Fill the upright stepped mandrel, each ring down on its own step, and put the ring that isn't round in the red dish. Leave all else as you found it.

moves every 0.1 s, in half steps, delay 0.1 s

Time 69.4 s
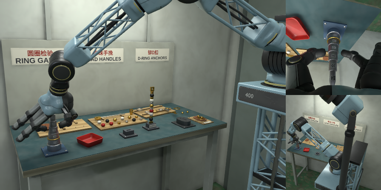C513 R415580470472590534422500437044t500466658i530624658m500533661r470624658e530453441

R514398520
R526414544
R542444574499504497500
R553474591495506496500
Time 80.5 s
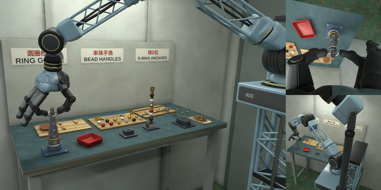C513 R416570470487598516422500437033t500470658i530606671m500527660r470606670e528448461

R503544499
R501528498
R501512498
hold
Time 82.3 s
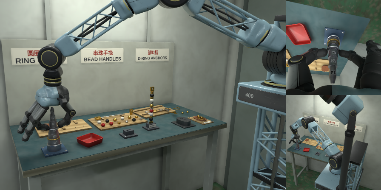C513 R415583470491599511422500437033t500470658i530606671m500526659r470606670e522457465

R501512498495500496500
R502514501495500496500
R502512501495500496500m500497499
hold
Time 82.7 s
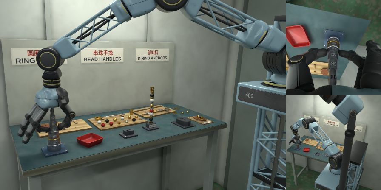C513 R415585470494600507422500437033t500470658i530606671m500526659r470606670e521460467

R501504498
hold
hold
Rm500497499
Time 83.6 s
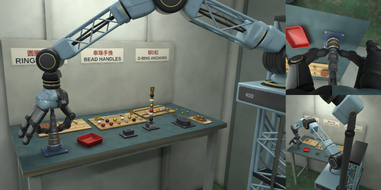C513 R416586470495600506422500437034t500470658i530606671m500527659r470606670e520461468

R500496500i500504497m500501500r500504497
R500482500i500511492m500502501r500511493
R500462500i500514490r500513492
R502432501i500513490r500511493
R501410503i500509493r500509493
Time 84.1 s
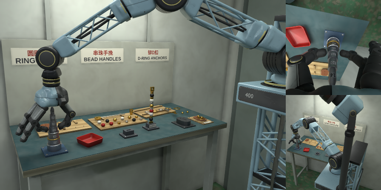C513 R416583470495600506422500437037t500468658i530614665m500529660r470615665e521459468

R504394506i500506495
R510392512r500504496
R531410537500504500500
R552436565500506500500r500503497
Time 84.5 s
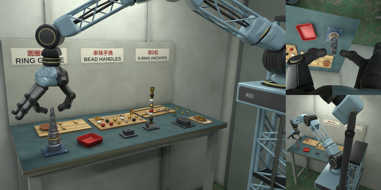C513 R416563471495600506422500437038t500468658i530624658m500529660r470622659e527449469

R570464587498512499500r500505496
R572480592498516499500
R574496593499522497500r500504496
R574502591499524497500r500501499
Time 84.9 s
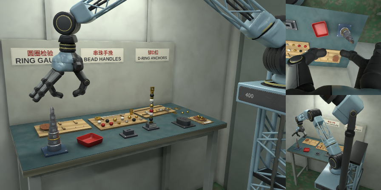C513 R429554486495600506418499443038t500468658i530624657m500529660r470624658e536434476

R574506593499526497500
R574506593498526499500
R574506593498528499500
R574508593498528499500
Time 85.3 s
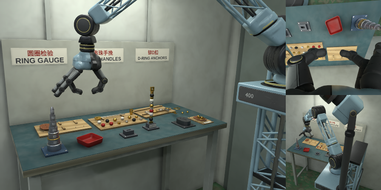C513 R444555504496600505409499458038t500468658i530624657m500529660r470625656e544425483

R574506593499526497500
R574508591499526497500
R574506593498526499500
R576508593498526499500
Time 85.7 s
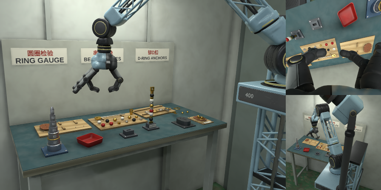C513 R459556523497600504403498476038t500468658i530624657m500529660r470625657e550420490

R574508593498526499500
R574508593499526497500
R574508591499526497500e517490528
R574506593498526499500
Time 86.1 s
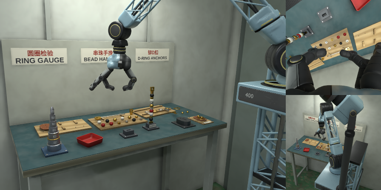C513 R474558542498600503400498494038t500468658i530624657m500529660r470625657e555416498

R574508593498528499500
R574508593498528499500
R574508593498526499500
R573508590500526500500
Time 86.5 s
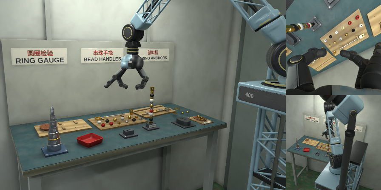C513 R489560560499600502401499514038t500468658i530624657m500529660r470625657e559415505

R574510593500526500500
R574516591498526499500
R571528589498526499500
R568540586498526499500
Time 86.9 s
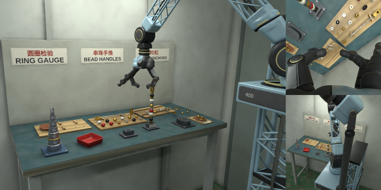C513 R504562578499600501405499531038t500468658i530624657m500529660r470625657e563415514

R561558577498524499500
R555574568500522500500
R543586551500516500500
R528588534500512500500
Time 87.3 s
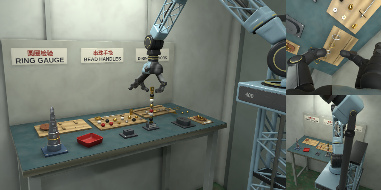C513 R516573594500600500412500547038t500468658i530624657m500529660r470625657e562422526

R516578519
R509566510
R503546503502500501500
R500530500
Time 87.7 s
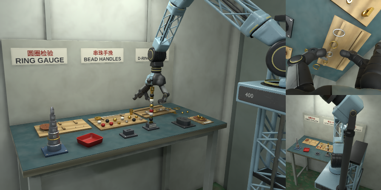C513 R521589600500600499414500552038t500468658i530624657m500529660r470625657e558431535

R500514500
hold
hold
hold
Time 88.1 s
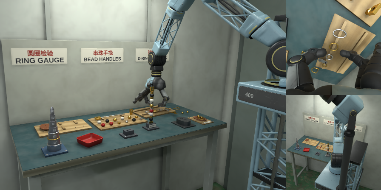C513 R521593600500600500414500552038t500468658i530624657m500529660r470625657e557433537

hold
R499512502
R499526502
R499536502
R500534500
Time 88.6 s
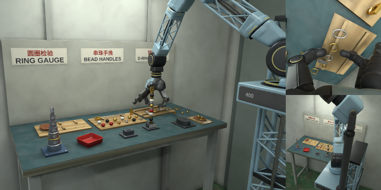C513 R521595600500600500414500552038t500468658i530624657m500529660r470625657e556435538

R500526500
R501518498
hold
hold
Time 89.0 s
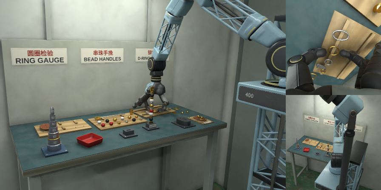C513 R521601600500600500414500552038t500468658i530624657m500529660r470625657e555439540

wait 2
Rt500502500m500498500
R498500499t500506500m500495500
R497500501
Rm500495500
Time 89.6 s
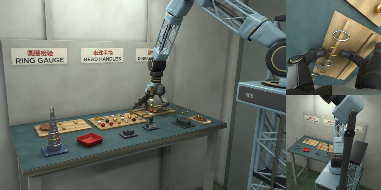C513 R521601600500600500414500552035t500470658i530624657m500528660r470625657e554439540

Rt500503500m500495500
Rt500498499m500499499
Rt500499499i500497503m500497499r500496503
Ri500493506r500494505
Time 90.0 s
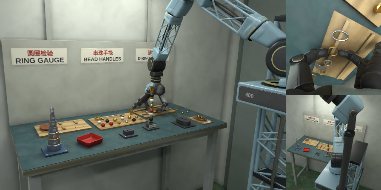C513 R520601600500600500414500552028t500473658i530624657m500524660r470625657e554439540

Rt500502499m500497499r500493506
Rr500493506
Ri500496503r500492506
Ri500496503m500497499r500495504
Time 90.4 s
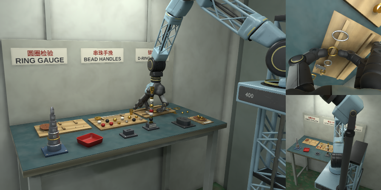C513 R520601600500600500414500552028t500472658i530618663m500523660r470617663e554439540

Rr500497502
Ri500497502r500497502
R501488498t500503499i500497502m500496499r500498501
R501470498i500496502r500497502
R498442495i500496503r500496502
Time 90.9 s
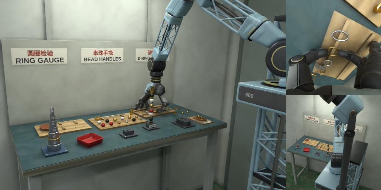C513 R520601600500600500414500552028t500472658i530613666m500523660r470611667e555438540

R492418488500498500500i500495503r500495503
R482400480503494499500i500495503
R475394469503488499500
R462400453503482499500
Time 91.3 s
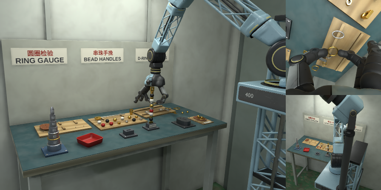C513 R519586598499600501414499550027t500472658i530607670m500523660r470607670e558429533

R454408442503478499500
R446420430504476500500
R438432421504474500500
R434446415504474500500
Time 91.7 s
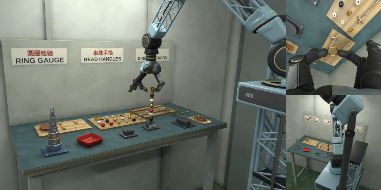C513 R510567587499600503407498538027t500472658i530606671m500523660r470606670e562418519

R429460413504474500500
R426470409504474500500
R426476407504474500500
R425482405504474500500
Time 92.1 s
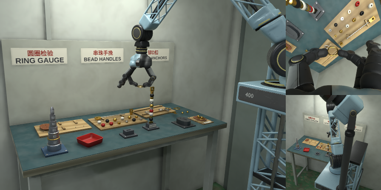C513 R496558570498600506402497520027t500472658i530606671m500523660r470606670e562413507

R425488405504474501500
R425492405504472501500
R427494406504474501500
R425496405504474500500
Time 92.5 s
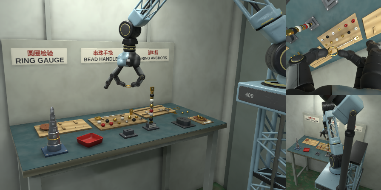C513 R481555551497600509400496501027t500472658i530606671m500523660r470606670e559413497

R425498405504474500500
R424498407506472502500
R426496407506474502500
R425494405504474501500
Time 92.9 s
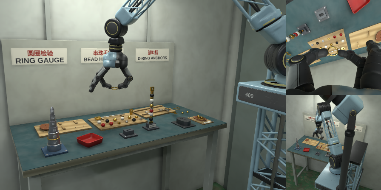C513 R465555532495599512402497483027t500472658i530606671m500523660r470606670e554416489

R424496402504474501500
R425498405504474501500
R424498407506474502500e469530452
R425498405504474501500
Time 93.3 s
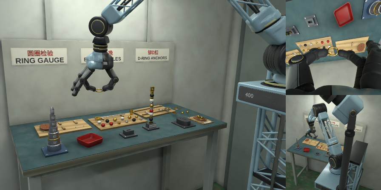C513 R450554513492599514406497465027t500472658i530606671m500523660r470606670e548420480

R425500405504472501500
R426500407504474501500
R426502407506476502500
R428504408504480501500
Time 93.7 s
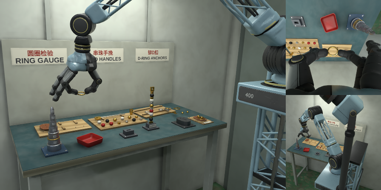C513 R435553494489598515414499448027t500472658i530606671m500523660r470606670e542427472

R432506414504484501500
R440506428502490501500
R451510438501494503500
R465512457499496502500
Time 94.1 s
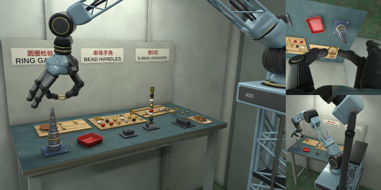C513 R421555477488598516421500439027t500472658i530606671m500523660r470606670e534437465

R480514475
R489510489
hold
hold
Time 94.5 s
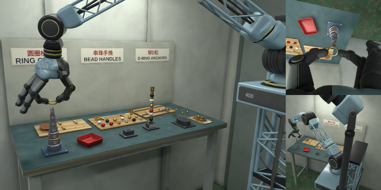C513 R416557470487598516422500437027t500472658i530606671m500523660r470606670e531443462

hold
R500500500
hold
hold
hold
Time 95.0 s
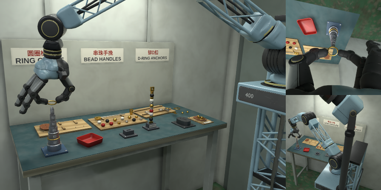C513 R415557470487598516422500437027t500472658i530606671m500523660r470606670e531443462

R501516498
R501532498
R501548498
R501552498499500497500
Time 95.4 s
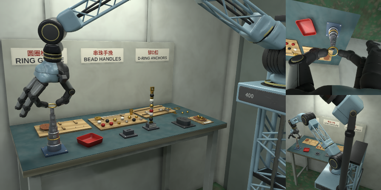C513 R415561470487598516422500437027t500472658i530606671m500523660r470606670e530444462

R501548498
R500540500
R503530499
R503524497
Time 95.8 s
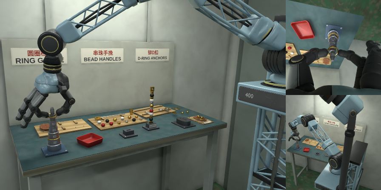C513 R416571470488598515422500437027t500472658i530606671m500523660r470606670e527449462

R501516498
R500514500
R499510504
R496508505
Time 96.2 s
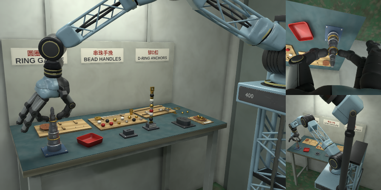C513 R416574469488598515422500437027t500472658i530606671m500523660r470606670e526451461

R496506505496500499500
R497506503493500495500
R499508502490500492500
R500512500488500491500
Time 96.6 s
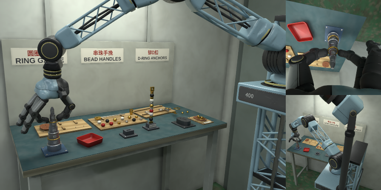C513 R415575470490599513422500437027t500472658i530606671m500523660r470606670e525453463

R500514500490500492500t500502499m500496498
R501514498491500495500i500502499r500501499
R501516498493500495500i500503498r500503498
R502514501495500496500i500504498
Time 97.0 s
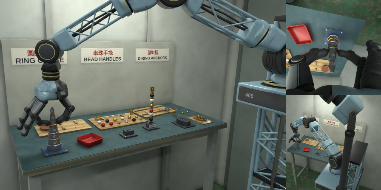C513 R415578470495600506422500438027t500472658i530606670m500523660r470606670e522457468

Ri500503498r500503498
R501504498498500499500
hold
hold
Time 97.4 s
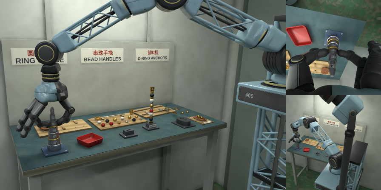C513 R415580470496600504422500437027t500472658i530609668m500522660r470609668e521459469

Rt500501500m500497499
Rm500499500
Rt500499500m500501500
hold
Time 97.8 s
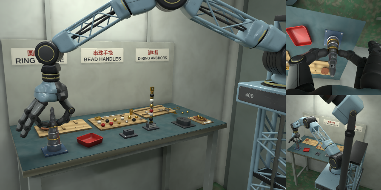C513 R415580470496600504422500437027t500472658i530610668m500522660r470610668e521459470

Rt500498500m500502500
Ri500503498m500504500r500503498
Rt500500499i500509494m500503500r500509494
Ri500511492r500511492
R500496500t500501500i500510492r500510492
